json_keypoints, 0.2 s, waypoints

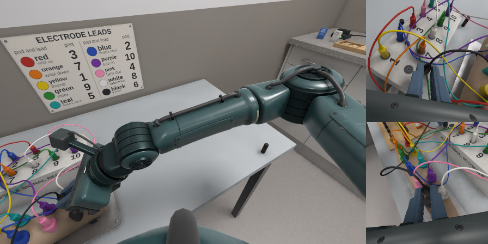R 257 235 149, -13 77 -62, 98 17 0, 13. L 292 483 122, 58 -49 -65, -64 -77 1, 13. Base. Head 0 42. Camera 113 0 484, 74 0 -67, 0 -100 0
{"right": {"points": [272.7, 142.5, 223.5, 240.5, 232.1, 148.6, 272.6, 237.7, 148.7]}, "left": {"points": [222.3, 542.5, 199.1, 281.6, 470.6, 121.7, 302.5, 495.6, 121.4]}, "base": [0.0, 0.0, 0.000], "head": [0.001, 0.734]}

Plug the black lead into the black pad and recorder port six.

{"right": {"points": [272.8, 142.7, 223.6, 246.9, 233.3, 148.7, 266.6, 236.8, 148.8]}, "left": {"points": [230.7, 550.5, 200.1, 293.9, 483.1, 122.8, 307.0, 498.6, 122.6]}, "base": [0.1, 0.1, 0.000]}
